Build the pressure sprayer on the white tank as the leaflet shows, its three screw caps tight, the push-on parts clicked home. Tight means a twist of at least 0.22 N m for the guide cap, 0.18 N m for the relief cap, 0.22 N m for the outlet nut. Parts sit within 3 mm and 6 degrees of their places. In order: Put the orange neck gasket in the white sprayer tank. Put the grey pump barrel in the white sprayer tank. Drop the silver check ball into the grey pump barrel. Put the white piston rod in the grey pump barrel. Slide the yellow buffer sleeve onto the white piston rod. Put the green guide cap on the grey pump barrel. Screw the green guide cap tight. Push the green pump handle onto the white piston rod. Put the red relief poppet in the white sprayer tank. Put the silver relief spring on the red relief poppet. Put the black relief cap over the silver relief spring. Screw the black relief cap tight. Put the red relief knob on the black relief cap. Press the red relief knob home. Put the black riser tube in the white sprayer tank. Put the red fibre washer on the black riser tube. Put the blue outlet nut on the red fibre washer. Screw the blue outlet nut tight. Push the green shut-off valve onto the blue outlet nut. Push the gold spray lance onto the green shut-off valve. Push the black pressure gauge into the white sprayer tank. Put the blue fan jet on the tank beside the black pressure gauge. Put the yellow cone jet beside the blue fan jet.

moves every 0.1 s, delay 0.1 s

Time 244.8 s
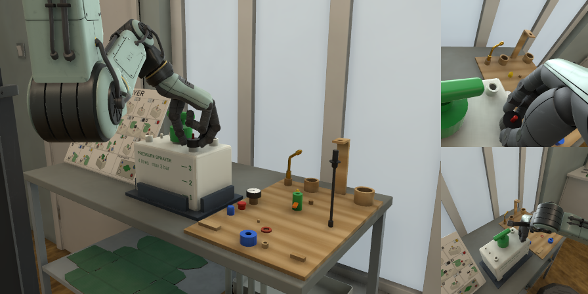C514 R482554478500598518600500498023t519532649i532573651m508575650r487550568e452519379

R499499500499529501500
R499499500499512500500
hold
hold
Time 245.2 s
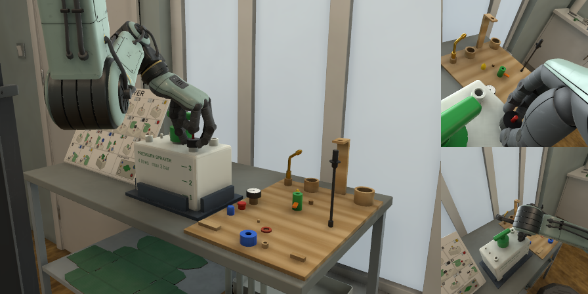C514 R482554478506599516593500464023t519532649i532573651m508575650r487551567e451518392

Rt502510498i498494498m499495498
R500500500500499501500t500502500i500498500m500499500
Rt500499500i500501500m500501500
R499500500500498500500
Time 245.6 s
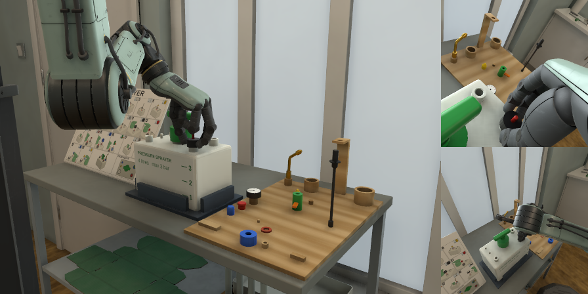C514 R482554478505599516594501465025t519531649i532574651m508576650r487551567e451517392

R500500500500497500500t500499500i500501500m500501500
R500500500500496500500m500501500
R500500500500489500500t500496500i500503500m500504500
R501500500500479500500t500496500i499507499m500507500r500498504
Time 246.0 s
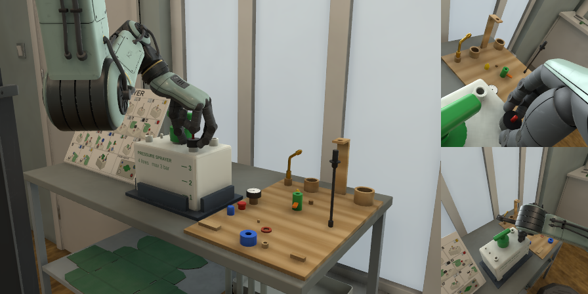C514 R481553478504599516596501471028t519529649i532576651m508578650r487551567e451518391

R501500500500469500500t500498500i499508499m500506499r500497507
R501500500501463500500t501501500i499505499m500502499r500497508
R501499500501463500500t501503500i500501500r500499507
R501499500501465500500m500499500r500500505
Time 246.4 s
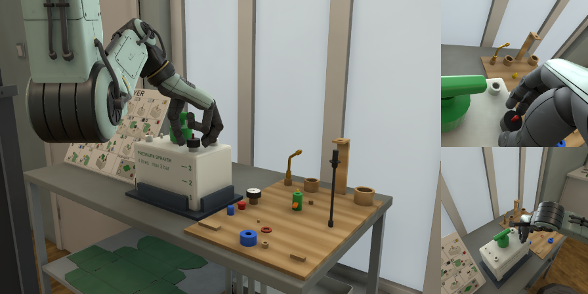C514 R482554478496599516598501519037t519527649i531583650m508583650r487548575e452519378

R501500501501467500500t500502500i500499500
R501500501501469500500r500500502
R501500500501471500500
R501500501501472500500
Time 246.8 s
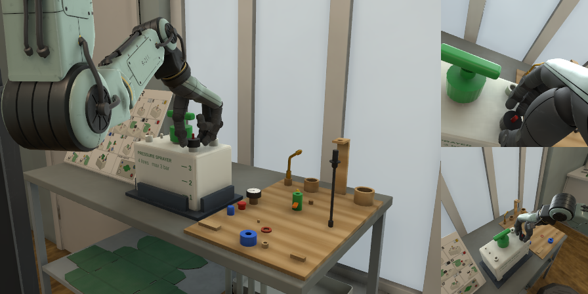C514 R482553478489599512577501563034t520529649i531582650m508583650r487548579e450519368

R501500501500472500500
R500500501500472500500
R500500501501472501500
R500500501500471501500
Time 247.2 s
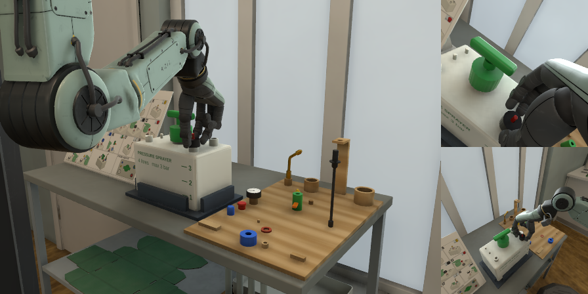C514 R481554479485599506544501590034t520529649i531582650m508583650r487548580e450519368

R501500501500470500500
R501500501500478500500
R500500500500491500500
R500500500500498500500
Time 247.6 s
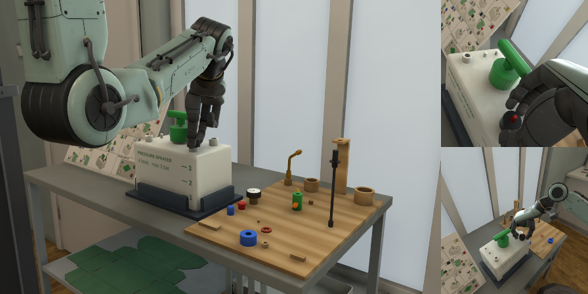C514 R482553479483599501509501600034t520529649i531582650m508583650r487548580e452519375

Rt500501500
Ri500499500
R500500500t500505500i500496500m500497500
R500500500500501500500t500506500i500495500m500495500
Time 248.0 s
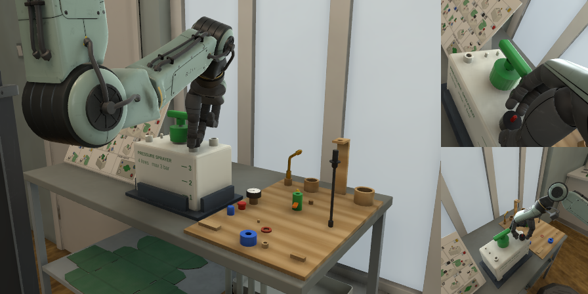C514 R482553479483599501508501600033t520530649i531581650m508582650r487548580e453519375

R500500500500502500500t500501500i500495500
Ri500494500m500495500
R500500501500502500500i500494500m500495500
R500500500500503500500i500499499m500495500
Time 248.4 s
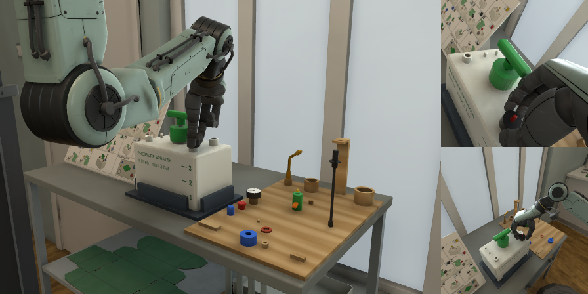C514 R482553479483599501510501599027t519530649i531575650m508577650r487548580e452519375

R500500499500508500500t500508498i499498499m500500499
R500500499500517500500t501514497i499496498m500498498r500501497
R499500498500524500500t502517496i499493498m500496497r500500496
R500500499500527500500t502514497i499494498m500495498
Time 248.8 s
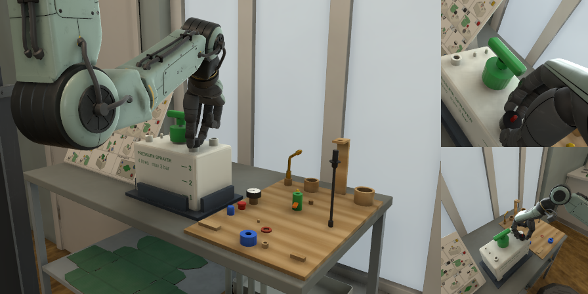C514 R482554479483598504529501596025t519532649i531575650m508576649r487549578e451519372

R500500500500527500500t503514497i499493498m499494498r500500497
R500500500500528499500t503515496i498492498m499493498r500500497
R500500500500528499500t503516496r500500497
R499500499500528500500r500501497
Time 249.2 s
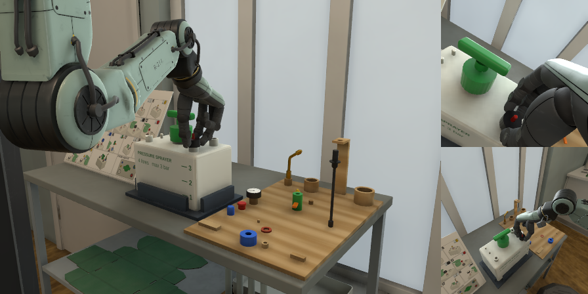C514 R482554478487599510566501575024t519532649i531574650m508576649r487548574e449519367

R499500499500529500500r500501497
R500500500500531500500
R499500500500532500500r500501497
R499500500499534500500
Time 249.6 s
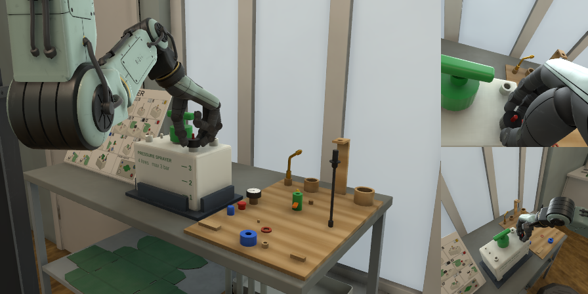C514 R482554478493598516592500539024t519533649i531575650m508576649r487549570e451519369

R499500500499537500500
R499500500499539501500r500502499
R499500500499540501500
R499500501499529500500
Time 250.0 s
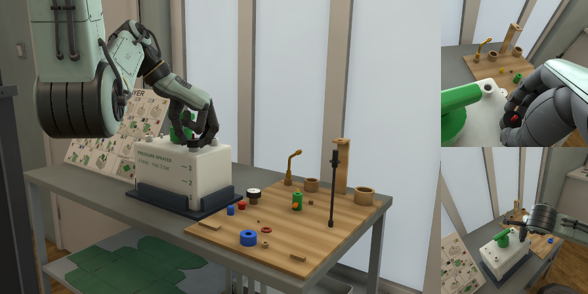C514 R482554478504598518597501475024t519533649i531575650m508576649r487552568e451518388

R500499501499513500500
hold
R500500500
Rt503511498i499494498m500496498
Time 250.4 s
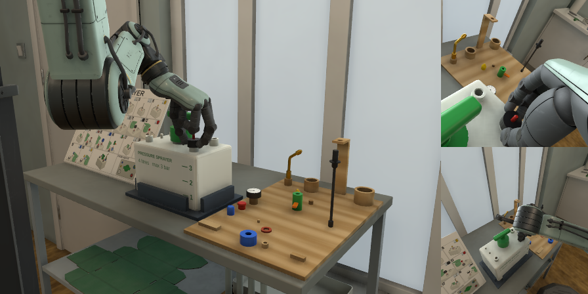C514 R482554478506598517593500464024t518533649i531575650m508576650r487552568e451517392

Rt503510498
Rt501505499i500497499m500498499
R500500500500499500500t499500500i500499500m500499500
R500500500500498500500t500499500i500501500m500500501
Rm500501500
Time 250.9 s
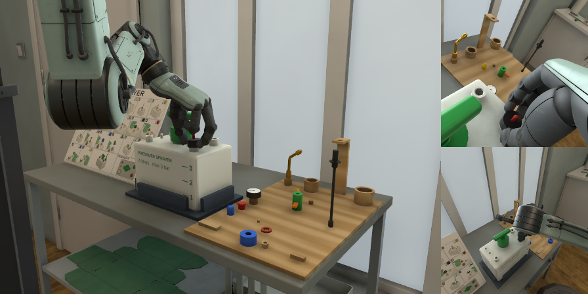C514 R482554478506598516594500465026t518531649i531576650m508577650r487552568e451517392

R500500500500498501500t500499500i500501500
R500500500500497500500t500498500i500502500m500502500
R500500500500491500500t500496500i499504500m500504500
R500500500500482500500t500497500
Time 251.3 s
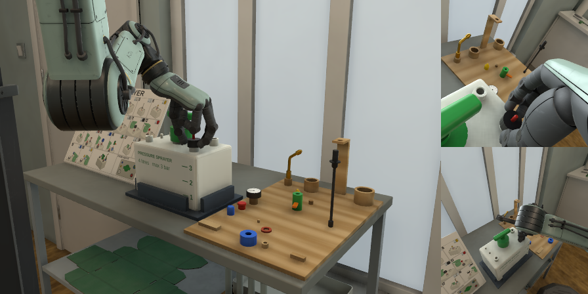C514 R482554478505599516595501470030t518530649i531578650m508579650r487552568e451518391

R501500499500472500500t500499500i500502500r500499501
R502500499500465500500t501502500i500502500r500498505
R502500500501463500500r500499506
R501500500501464500500r500499506
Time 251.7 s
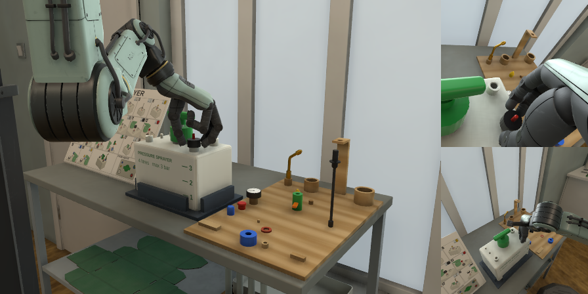C514 R482554478497599516599501514034t519529649i530581650m508582650r487550571e452519379

R500500500501466500500r500499506
R500500501501469500500r500498505
R501500501501471500500r500499504
R501499501501471500500
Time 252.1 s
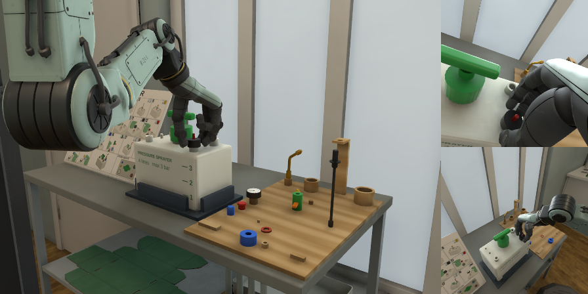C514 R482554479489599513580501560033t519530649i530582650m508582650r487549578e451519368

R500500501500472500500
R501500500500472500500
R501500501501472500500
R500500501500471501500
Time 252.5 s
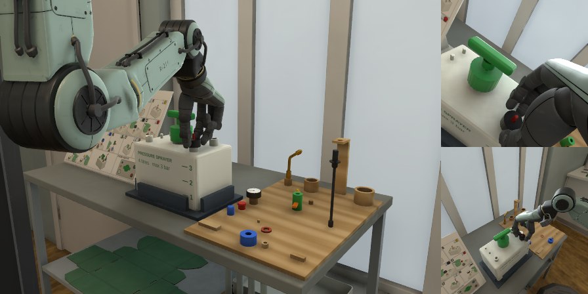C514 R482554479485599507547501588033t519530649i530582650m508582650r487549579e449519368

R500500501500470500500
R501500501500475500500
R501500501500487500500
R500500500
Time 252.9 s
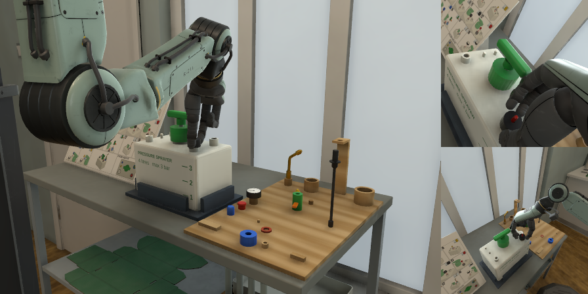C514 R482554479483599501509501600034t519529649i530582650m508582650r487549579e453519375

hold
Rt500501500
Rt500504500i500496500m501497500
Rt500506500i500494500m501495500
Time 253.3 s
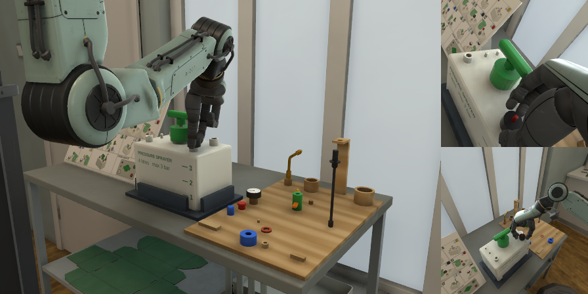C514 R482554479483599501509501600033t519530649i530582650m508582650r487549579e453519375

R500500500500501500500t500501500i500494500m500495500
R500500500500502500500i500494500m500495500
R500500500500502500500i500493500m500499500
R500500500500502500500t501509498i500496499m500497499
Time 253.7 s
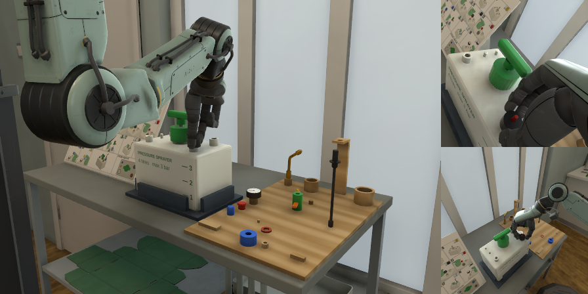C514 R482554479483599501510501599027t519530649i531575651m508577650r487549579e452519375

R500500499500507500500t502519495i499494497m499493497r500500497
R500500499500518500500t502523494i499492496m499491496
R500500499500527500500t502519495i499493497m500492497r500500496
R500499499500529500500t502519495i498492498m500492497r500500497
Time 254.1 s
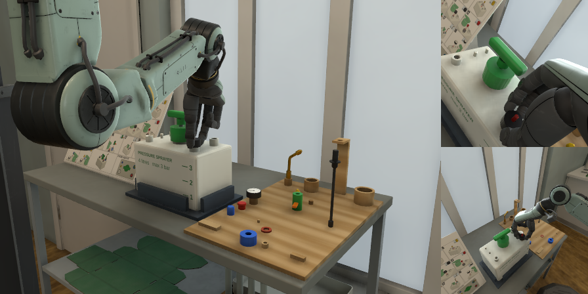C514 R482554479483599504529501596023t519533649i531574650m508576650r487549577e451519372

R500499499500528500500t502521494i498491497m500491496r500500497
R500499499500528500500t503524492i498489496m499489495r500500497
R500499499500528500500r500501497
R500499499500527500500t503524493r500501497
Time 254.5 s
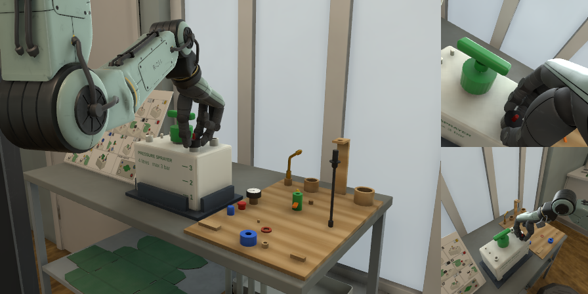C514 R482554479487599510567501574023t519534648i531574650m508577649r487549573e449519367

R499499499500529500500r500501497
R499499499500531500500
R500499499500525500500t505523493m500488495r500501497
R501499499500513500500
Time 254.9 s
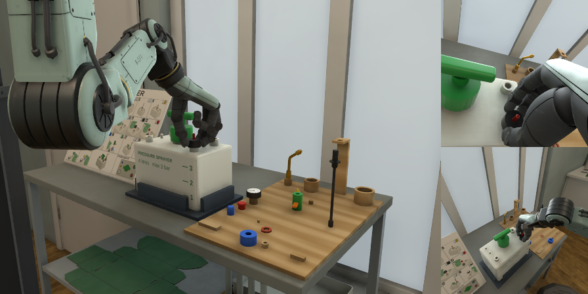C514 R482554479493598516592501539022t516534648i531574649m508578650r487550569e451519370

R501498499
Rt508523493m499487495r500501499
hold
R500499499500503500500
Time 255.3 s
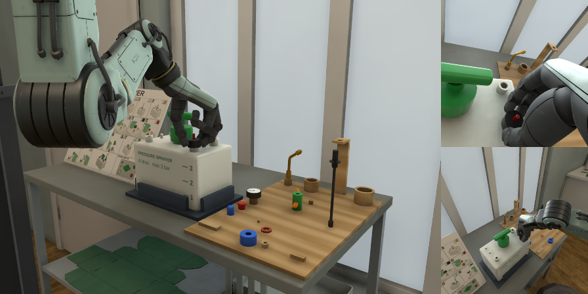C514 R482554478494598516594501533023t517534648i531574649m508577650r487551567e451519372

R500499499500511500500
R500498499500513500500
R500499499499508500500
Rt509524493i497489497
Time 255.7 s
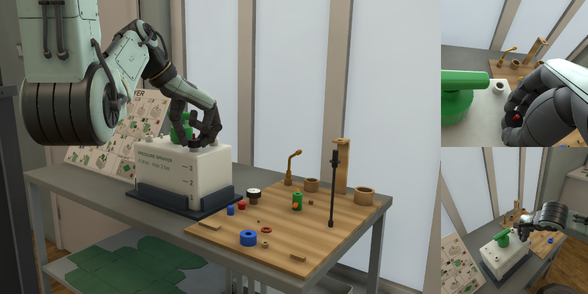C514 R482554479496598517598500520022t517534648i531574649m508578650r487552567e452519374

hold
hold
R500499499500508500500
R500499498500514500500
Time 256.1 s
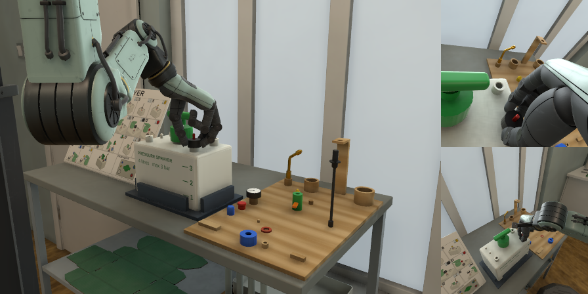C514 R482554478497599517598500518023t518534648i531574650m508577650r487552567e452519375

R500499498500511501500
hold
hold
R500499498500508500500
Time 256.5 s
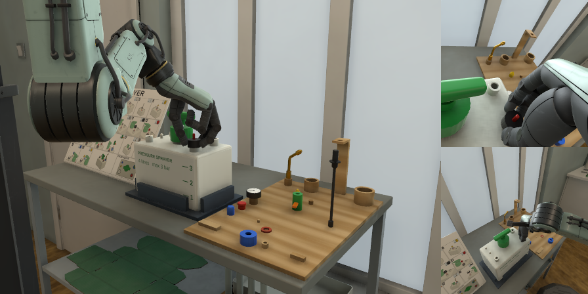C514 R482554478498598517600501506023t517534648i531574650m508578650r487552567e452519379

R499499499500515500500t510524493i498488496
R500499499499512500500
R500499499
hold
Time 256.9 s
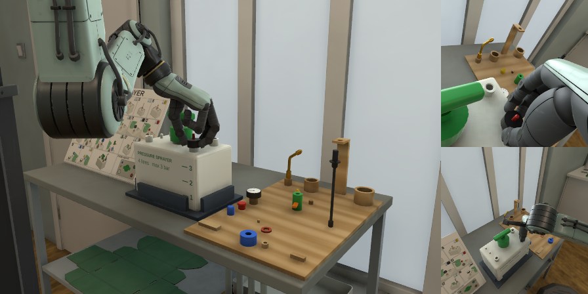C514 R482554478501599517600501492023t517534648i531574650m508577650r487552567e451519383

hold
R500500499500508500500
R500500499500515500500t512524493
R500499500500511500500
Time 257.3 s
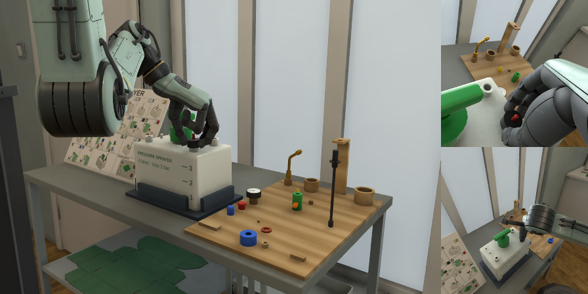C514 R482554478502599517599500485023t517534648i531574650m508577650r487552567e451519384

hold
Rt506524493
hold
hold
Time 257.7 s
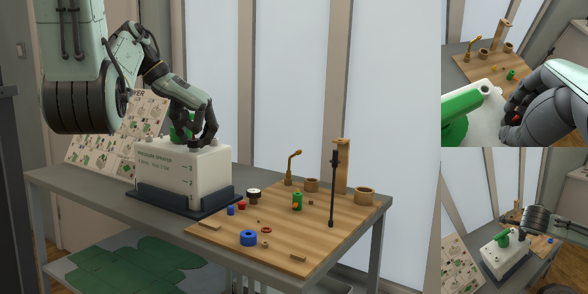C514 R482554478503599517598500479022t522534649i531573650m508577650r487552567e451518387

Rt504518495i498491497m500490496
Rt501506499i499497499m500497499
Rt500499500i500501500m499500500
R500499499500501500500m500501500
Rt501500500i500501500
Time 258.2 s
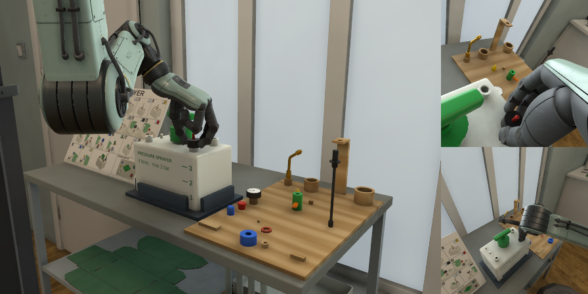C514 R482554478503599517598500479024t521533649i531574650m508578650r487552567e451518387

Rt501500500m500501500
Rt501498500i500503500m500503500
Rt500494500i499509500m500506500r500499504
Rt499493500i499511500m500506500r500498506
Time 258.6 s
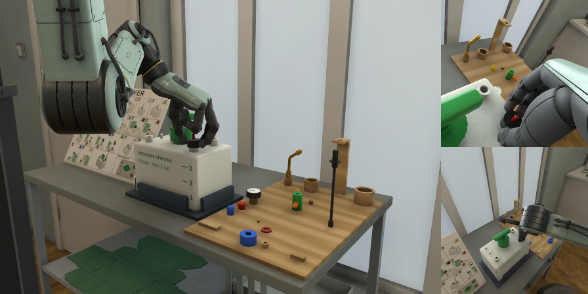C514 R482554478503599516598500478030t522530649i531577650m508580650r487552567e451518388

Rt498497500i499507500r500499507
Ri500502500r500499507
Rr500499506
R500499500r500499504
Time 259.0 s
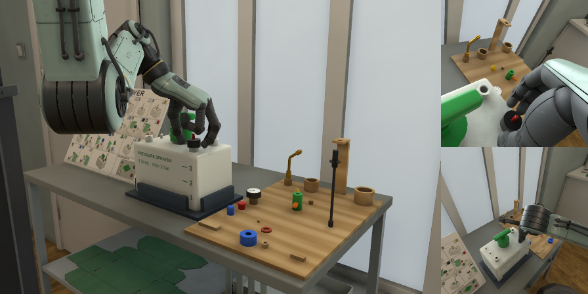C514 R482553478503599517598500478041t520526649i531586650m508585650r487550576e451518388

R499491499r500499502
R498483499
R493481498r500500501
R490485496
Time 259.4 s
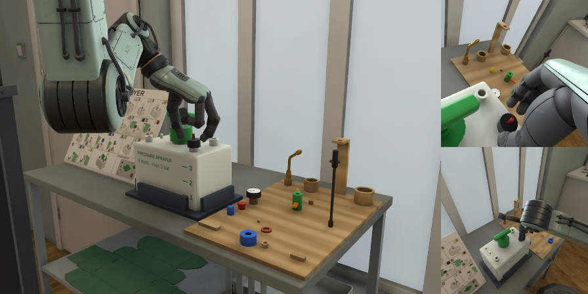C514 R481549478503599517598501478041t520526649i531586650m508585650r487548579e451518388

R492492497
hold
R500500500
hold
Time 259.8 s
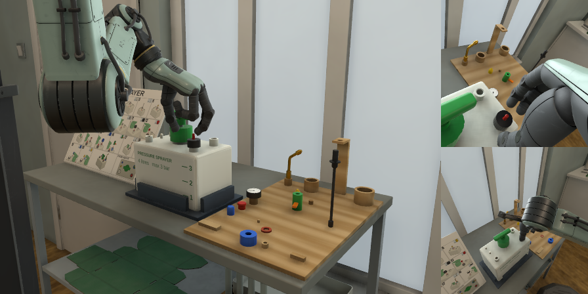C514 R478545477503599517598500478041t520526649i531586650m508585650r487549580e450518389

R501500499t499503500i500498500m500498500
R501500497500495500500t500504500m500499500
R503501494499488499500t500511498i500495499m500495499r500500498
R505502490499482499500t500502500i500497500m500498500r500499500
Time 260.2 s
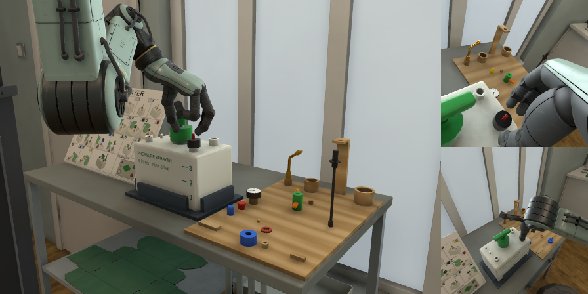C514 R479546476503599516599500484036t520529649i531584650m508584650r487549580e451518387

R506503487499476498500t500508498i500496499m500496499r500500499
R507504486499473498500t500497500i500500501m501500500r500500501
R508504485499472498500i500501500
R507503485499472498500m500501501
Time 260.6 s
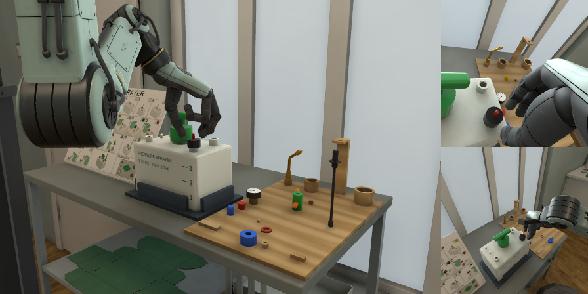C514 R481547470499599514598498521028t520534648i531581650m508581649r487548579e452519373

R507503486499473498500
R507504487500473498500
R507504487500474498500
R506503487499476498500
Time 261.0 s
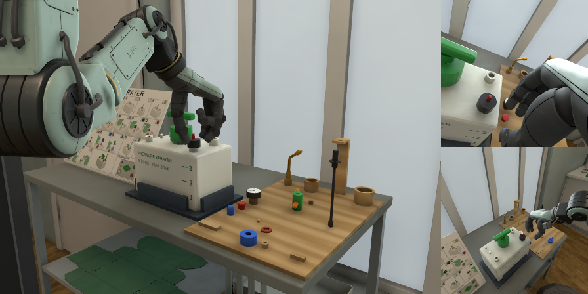C514 R484549464496599511581496559032t520531648i531582650m508582650r487548580e449518357

R506503488499477498500
R506503489500478498500
R506503488499478498500
R506503488499477498500
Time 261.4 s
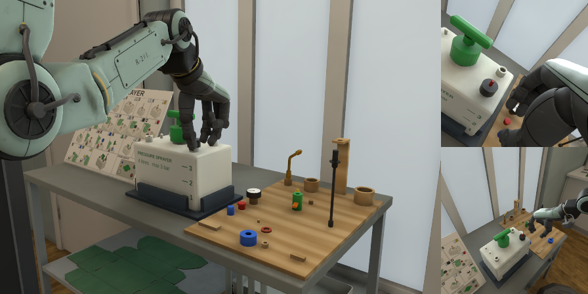C514 R487550459496600509555495583032t520531648i531582650m508582650r487548580e442516351

R506504489499477498500
R506504489499477498500
R507505490498476498500
R509510492498474498500
